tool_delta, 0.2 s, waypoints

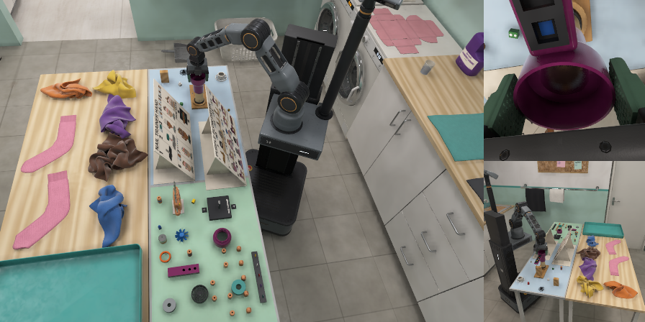R -142 1162 1296, 0 100 1, 99 0 16, 78. Base. Camera 1347, 6 83 56, 100 -7 0

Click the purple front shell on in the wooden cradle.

R499501505500500500491 B500500500
